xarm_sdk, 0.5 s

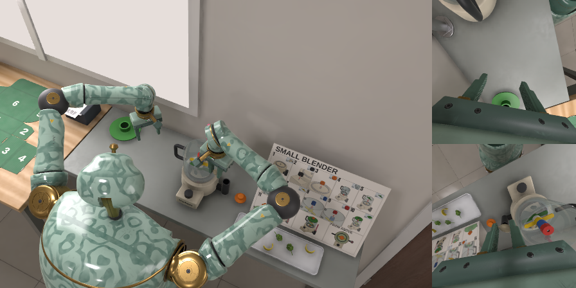R 460 -145 210, 0 0 -100, 19 98 0, 24. L 533 178 164, 0 0 -100, -77 64 0, 70. Base. Camera -243 -409 1318, 58 22 -78, 42 -91 5
right.set_servo_cartesian([459.7, -145.3, 209.7, -179.8, 0.3, 168.9])
right.set_gripper_position(185)
left.set_servo_cartesian([533.4, 178.0, 163.7, -179.9, 0.0, -129.6])
left.set_gripper_position(541)
base.move(0.0, 0.0, 0.0)

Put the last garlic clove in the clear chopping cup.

right.set_servo_cartesian([486.8, -48.2, 227.9, -180.2, 0.2, 166.0])
right.set_gripper_position(172)
left.set_servo_cartesian([533.3, 177.9, 163.8, -179.8, 0.0, -129.6])
